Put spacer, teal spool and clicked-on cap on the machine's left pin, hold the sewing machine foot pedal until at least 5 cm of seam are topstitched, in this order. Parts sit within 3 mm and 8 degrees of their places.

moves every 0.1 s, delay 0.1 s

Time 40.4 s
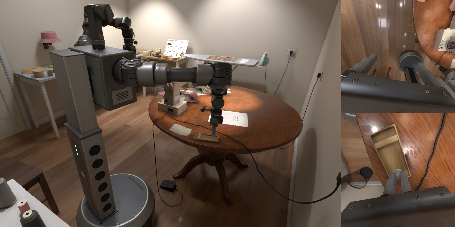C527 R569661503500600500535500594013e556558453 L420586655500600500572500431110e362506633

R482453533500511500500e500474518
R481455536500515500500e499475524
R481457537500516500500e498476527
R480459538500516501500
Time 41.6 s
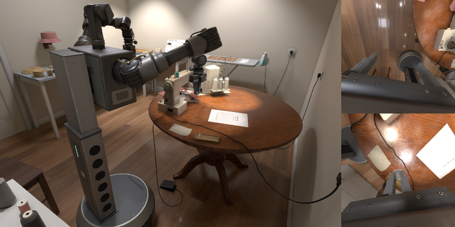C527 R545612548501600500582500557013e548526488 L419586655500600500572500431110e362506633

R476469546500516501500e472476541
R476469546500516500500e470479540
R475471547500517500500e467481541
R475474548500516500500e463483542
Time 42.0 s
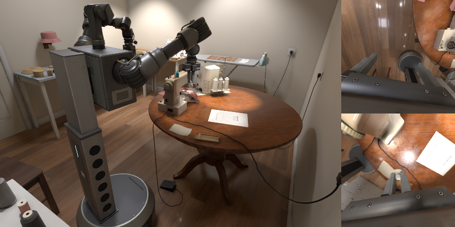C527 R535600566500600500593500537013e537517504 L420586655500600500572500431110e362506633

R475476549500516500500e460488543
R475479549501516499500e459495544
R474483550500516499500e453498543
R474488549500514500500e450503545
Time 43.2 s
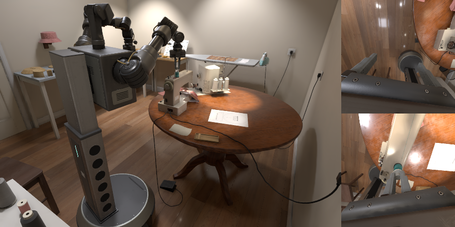C527 R515588605500600500600500501013e498517542 L420586655500600500572500431110e362506633

R500501500
R500503499
R500504498
R500505498
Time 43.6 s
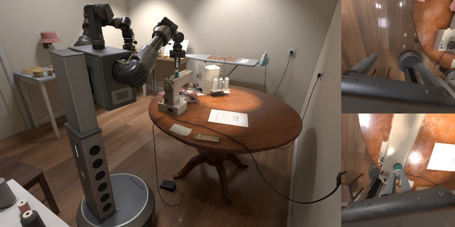C527 R515588605500600500600500501013e498517542 L419586655500600500572500431110e362506633

R500506499
R500507500
R500506500
R500506500
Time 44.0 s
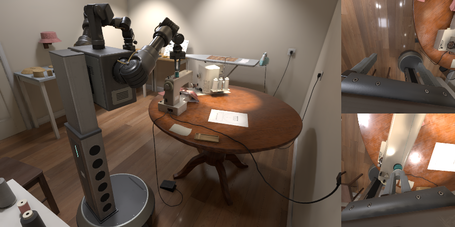C527 R515591605500600500600500501013e499518542 L419586655500600500572500431110e362506633

R500507500
R500506499
R500506499
hold
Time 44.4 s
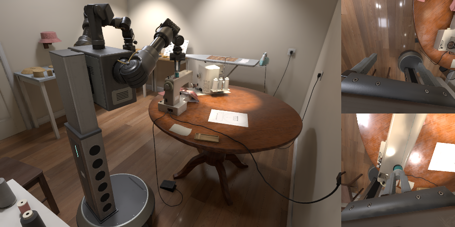C527 R515593605500600500600500501013e501519542 L420586655500600500572500431110e362506633

R500500500
hold
hold
hold
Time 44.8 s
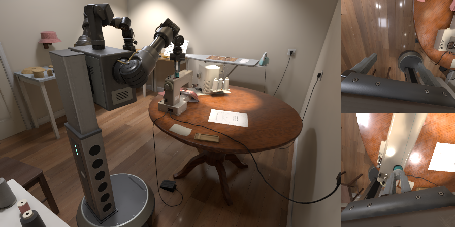C527 R515593605500600500600500501013e501519542 L419586655500600500572500431110e362506633

R500500499
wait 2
R500503499
R500505499
R500507499
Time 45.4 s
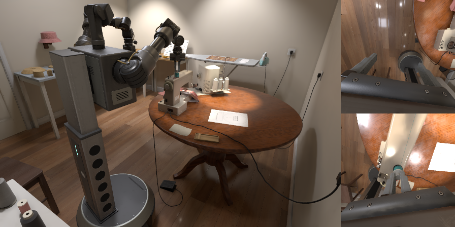C527 R515593605500600500600500501013e501519541 L419586655500600500572500431110e362506633

R500508500
R500510500
R500511500
R500511499
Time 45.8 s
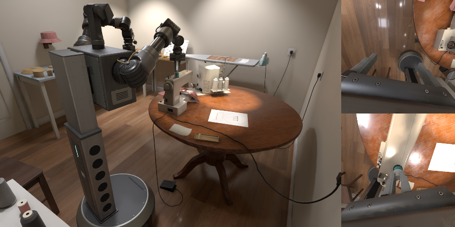C527 R515593605500600501600500501013e501519541 L419586654500600500572500431110e362506633

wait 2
R500510499
R500507499
R500504499
R500501499
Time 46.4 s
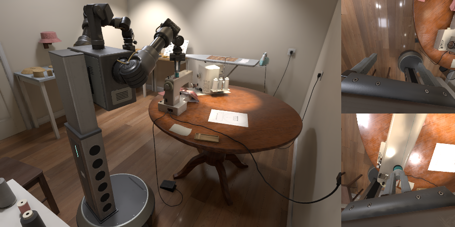C527 R515593605500600501600500501013e501519541 L419586655500600500572500431110e362506633

R500499499
hold
hold
hold
hold
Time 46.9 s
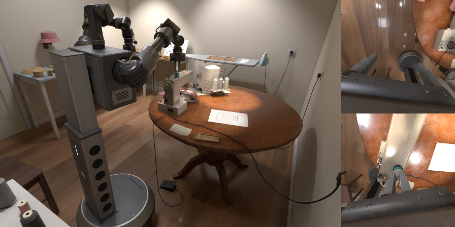C527 R515593605500600500600500501013e501519541 L420586655500600500572500431110e362506633

hold
R500499499500500500513
hold
hold
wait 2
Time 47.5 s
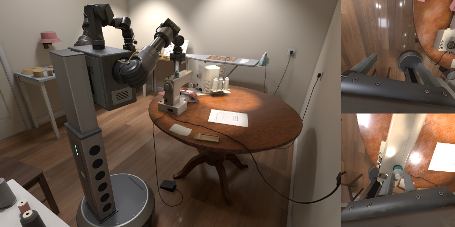C527 R515593605500600500600500501026e501519541 L420586655500600500572500431110e362506633

hold
R500496500
R500485500
R503478496
R511481488500503499500
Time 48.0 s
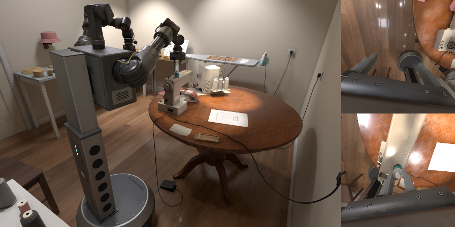C527 R515591605500600500600500501026e500518541 L420586655500600500572500431110e362506633

R521493478500506500500
R533507468500508500500
R539519461500509500500
R539524457500511500500
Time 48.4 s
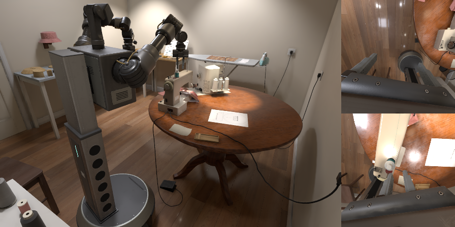C527 R522587598500600500600500495026e507514535 L419586655500600500572500431110e362506633

R535524455500511500500
R532524454500511500500
R530524453500511500500
R529524453500511500500
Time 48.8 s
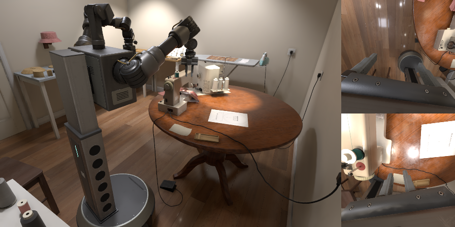C527 R537597580500600500598500481026e527516519 L420586655500600500572500431110e362506633

R527525451499511500500
R525526450499511500500
R522526449500511500474
R519526448500511500500
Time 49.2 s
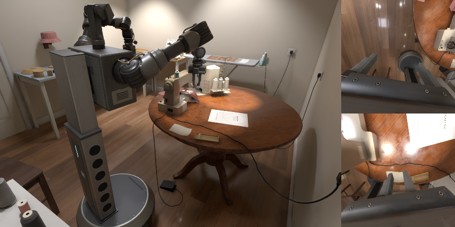C527 R548607561500600500594499466026e541521502 L420586655500600500572500431110e362506633

R517526448500512500500e520514453
R515526447500512500500e517514453
R512526447500512500500e514515453
R509527446500512501500
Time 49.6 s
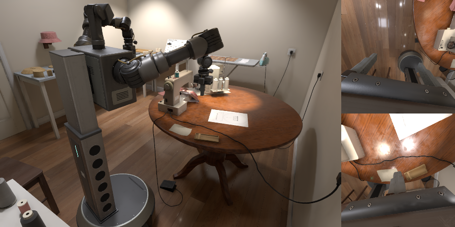C527 R555617541501600500587500451000e550527482 L420586655500600500572500431110e362506633

R507527446499512501500
R504528446499512500500
R501528447500512500500
R498529446500513500500
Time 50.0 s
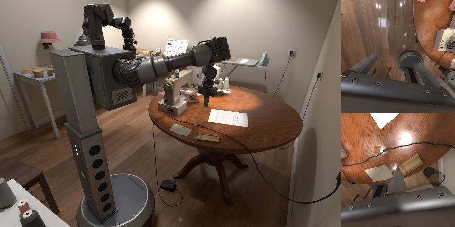C527 R558628519500600500578500438000e554535463 L420586655500600500572500431110e362506633

R496529446500513500500
R493530447500513500500
R490530448500513500500
R487530449500514500500e488530451
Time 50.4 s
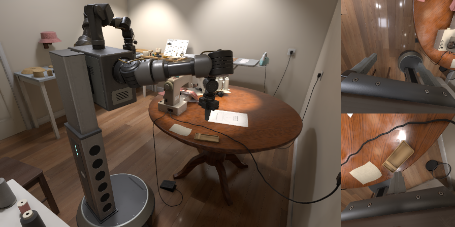C527 R557640498500600500566500425000e553545443 L420586655500600500572500431110e362506633

R484531450499514500500e486532453
R481532451499514500500e483530454
R478532453500514500500e479524457
R475532454500514500500e476521460
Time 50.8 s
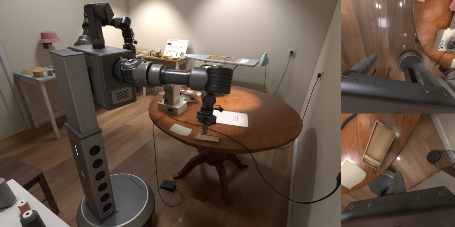C527 R551652478500600500551500414000e548556424 L420586655500600500572500431110e362506633

R473532457500514500500e477516463
R471532461500514500500e478512469
R473529467500513500500
R478522475500510500500
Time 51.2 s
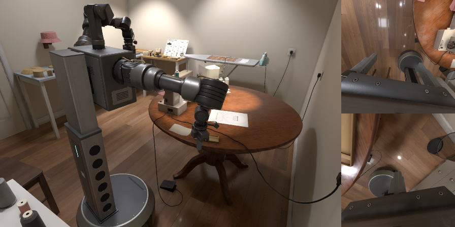C527 R540665461500600500533500406000e539563410 L419586655500600500572500431110e362506633

R486514484500507500500
R493506492
hold
R500500500
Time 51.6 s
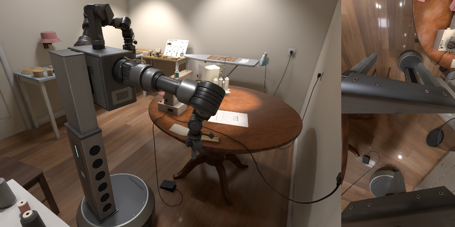C527 R534672454500600500523500403000e535565405 L419586655500600500572500431110e362506633

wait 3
R500500500
R500503500 L500503500
R500507500e500508500 L500508500e500508500
R500512500e499514499 L500513500e500513500
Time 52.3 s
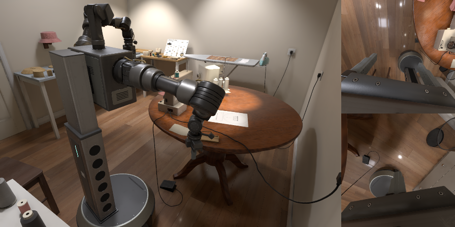C527 R534672454500600500523500403000e536565405 L420586655500600500572500431110e362507633

R500517500e499519499 L500517500e500518499
R499521500e500521500 L500519500e500520500
R500525500e501523501 L500524500e500524501
R500528500e502525502 L500529500e500526502
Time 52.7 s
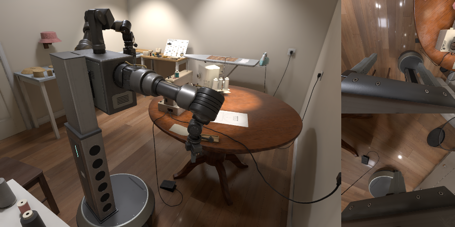C527 R534678454500600500523500403000e536571405 L420593655500600500572500431110e362513633

R500527500e501524502 L500528500e500525502
R500524500e501523501 L499525500e499523501
R500520500e500521500 L499520500e499521500
R500520500e500521500 L500520500e500521500
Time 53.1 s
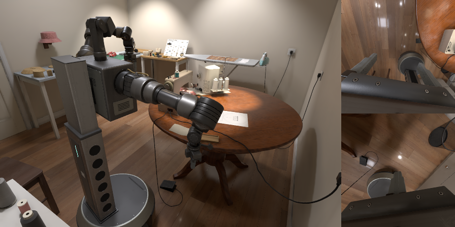C527 R534689454500600500523500403000e536581406 L420604655500600500572500431110e362523634

R500520500e500521499 L500520500e500521500
R500521500e500521500 L500520500e500521499
R500522500e500522500 L500521500e500522499
R500523501e500524500 L500523500e500523500
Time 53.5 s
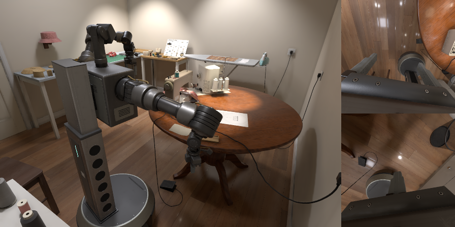C527 R534697454500600500523500403000e536589405 L420612655500600500572500431110e362531634

R499523500e500524500 L500523500e500523500
R499523499e500523500 L500524500e500523501
R500522500e500522500 L500523500e500522500
R500522500e500522500 L500522500e500522500
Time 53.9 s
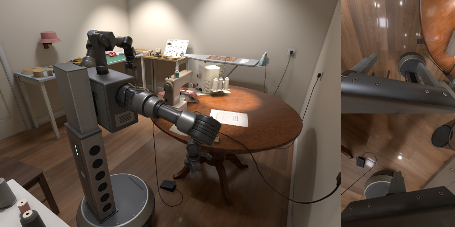C527 R534707454500600500523500403000e536598406 L420621655500600500572500431110e362540634

R500521501e500522500 L500520500e500521499
R500522500e500522500 L500522500e500523500
R500522500e500523499 L499522500e500523500
R500522500e500523499 L499523500e500523500
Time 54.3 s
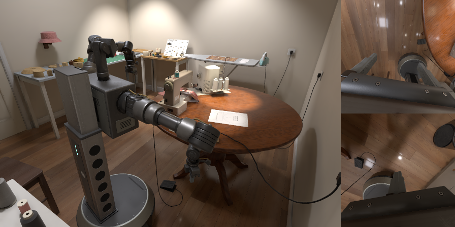C527 R534715454500600500523500403000e536607406 L420629655500600500572500431110e362549634

R500523500e500523500 L500522500e500523500
R500523500e500523500 L500523500e500523500
R500524500e500523500 L500524500e500523500
R500522500e500522500 L500523500e500523500
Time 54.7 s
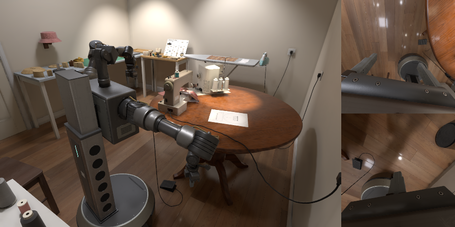C527 R534724454500600500523500403000e536616406 L419639655500600500572500431110e362558634

R500522500e500522500 L500522500e500523500
R500522500e500523500 L500522500e500523500
R500522500e499523499 L500522500e500522500
R500521500e499522499 L500521500e500522500
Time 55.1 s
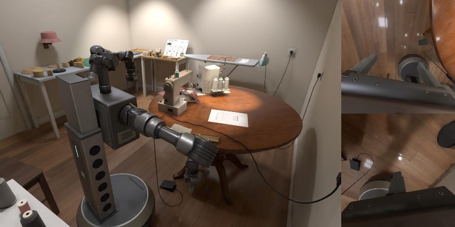C527 R534733454500600500523500403000e536625406 L419648655500600500572500431110e362567634

R499521499e499521499 L500520500e500521499
R500518500e498521498 L500518500e500520498
R500514500e498518497 L500514500e500516498
R500509500e498512498 L500509500e500511499
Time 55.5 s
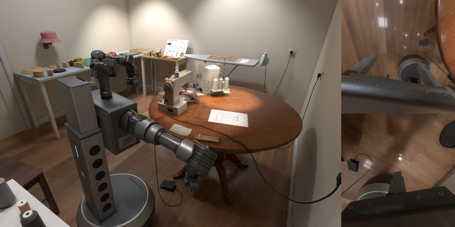C527 R534742454500600500523500403000e536634405 L420656655500600500572500431110e362576634

R500504500
hold
hold
R500502500 L500502500
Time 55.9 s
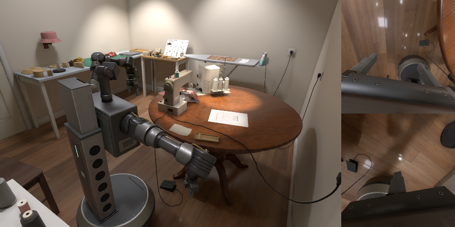C527 R534744454500600500523500403000e535637405 L420658655500600500572500431110e362578633

R500504500e500504500 L500505500e500504500
R500508500e500508500 L500509500e500508500
R500513500e499513499 L499513500e500513500
R500517500e500517500 L500517500e500517500
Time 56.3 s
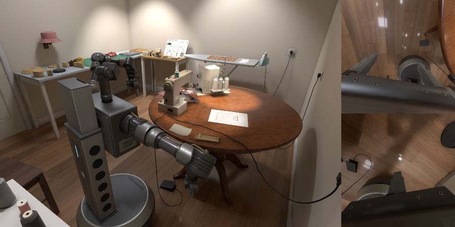C527 R534745454500600500523500403000e536638405 L420660655500600500572500431110e362580633

R500521500e500521500 L500521500e500521500
R500525500e501523501 L500525500e500524501
R500528500e502523502 L500528500e499526502
R500525500e501522502 L500525500e499524501
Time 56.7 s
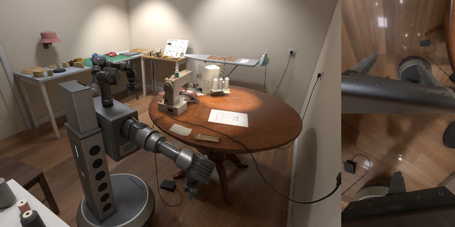C527 R534753454500600500523500403000e536646405 L420668655500600500572500431110e362588634

R500523500e501522501 L500524500e500523501
R500521500e500522500 L500521500e500522500
R499522499e500522500 L500522500e500522500
R500522500e500522500 L500522500e500522500
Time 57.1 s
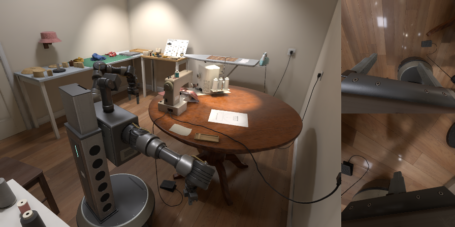C527 R534763454500600500523500403000e536655406 L420678655500600500572500431110e362597634

R500522500e500522500 L499522500e500522500
R500521500e500522500 L499521500e500522499
R500522500e500523500 L500522500e500523499
R500524500e500525500 L500523500e500524500
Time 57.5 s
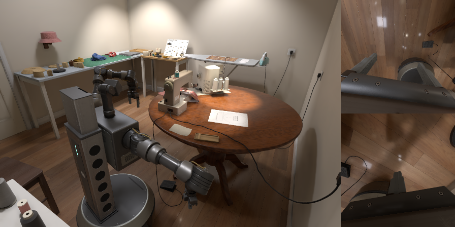C527 R534772454500600500523500403000e536663406 L419686655500600500572500431110e362606634

R500525500e500525500 L500525500e500525501
R500524500e500524500 L500524500e500524500
R500523500e500524500 L500524500e500523500
R500522500e500523499 L500522500e500522500
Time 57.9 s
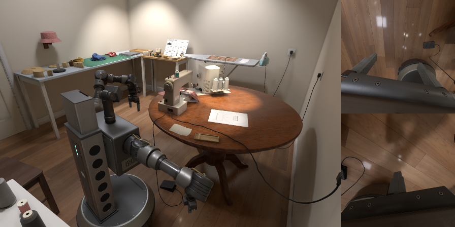C527 R534781454500600500523500403000e536673406 L419696655500600500572500431110e362615634

R499523499e500523500 L500523500e500523500
R500524500e500523500 L500524500e500524500
R500524501e500524500 L500524500e500524500
R500524500e500524500 L500523500e500524500
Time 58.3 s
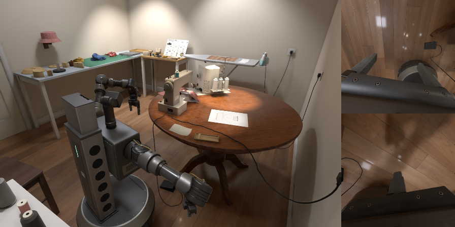C527 R534791454500600500523500403000e536682406 L420705655500600500572500431110e362624634

R500523500e500523500 L500522500e500523500
R500522500e500523499 L500522500e500522500
R500522500e500522500 L500523500e500522500
R500522500e500522500 L500523500e500522500
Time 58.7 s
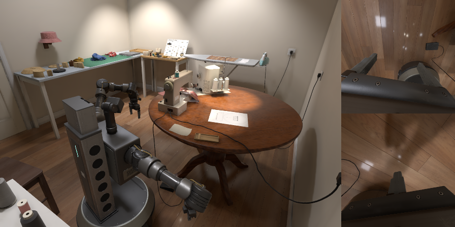C527 R534800454500600500523500403000e536691406 L420714655500600500572500431110e362634634

R501521501e500522500 L500521500e500522500
R500521500e500522499 L500521500e500522500
R499522499e500522500 L500522500e500522500
R500520500e499521499 L500521500e500521499
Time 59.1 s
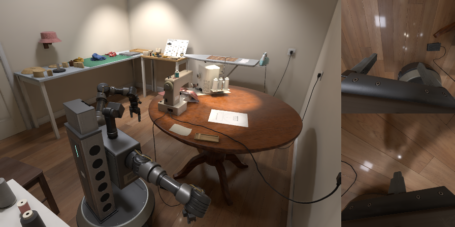C527 R534808454500600500523500403000e536700405 L420723655500600500572500431110e362642634

R500517500e498521497 L499517500e500520498
R500512500e498517497 L500511500e500515498
R500507500e499510498 L500507500e500508499
hold
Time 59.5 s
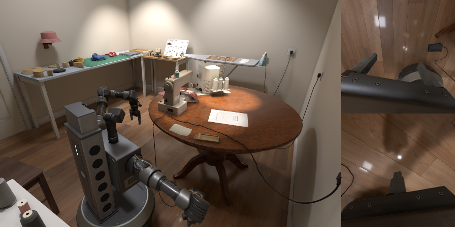C527 R534815454500600500523500403000e535708405 L419729655500600500572500431110e362650633

hold
hold
hold
R497503511500497500500
